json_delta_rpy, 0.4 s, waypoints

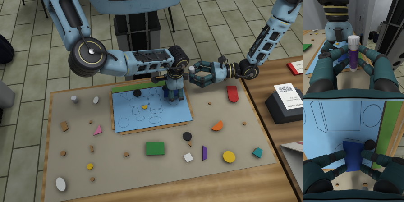R 246 104 24, 1 0 -100, -100 0 -1, 27, tips 19 -22 109, 19 22 109, -19 22 109, -19 -22 109. L 216 190 93, -17 -97 -17, -98 18 0, 16, tips 18 16 130, 19 -16 130, -19 -16 130, -19 16 130. Base. Camera 723 -53 805, -50 7 -86, 17 99 -2

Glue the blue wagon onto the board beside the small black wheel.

{"right": {"position": {"x": -0.2, "y": 0.2, "z": -17.7}, "grip": 0.11, "thumb": {"thumb_x": 0.0, "thumb_y": 1.8, "thumb_z": -0.5}, "index": {"index_x": 0.0, "index_y": -3.3, "index_z": -1.7}, "middle": {"middle_x": 0.0, "middle_y": -3.5, "middle_z": -1.8}, "ring": {"ring_x": 0.0, "ring_y": 3.4, "ring_z": -1.5}}, "left": {"position": {"x": 0.0, "y": -0.1, "z": 0.1}, "rotation": {"roll": 0.4, "pitch": 0.1, "yaw": 0.3}, "grip": 0.00, "thumb": {"thumb_x": 0.1, "thumb_y": -21.6, "thumb_z": -9.4}, "index": {"index_x": -1.0, "index_y": 35.0, "index_z": -23.0}, "middle": {"middle_x": -1.0, "middle_y": 36.0, "middle_z": -24.0}, "ring": {"ring_x": -1.0, "ring_y": -36.1, "ring_z": -23.9}}, "base": {"forward": -0.4, "left": 0.2, "turn_left": 0.0}}
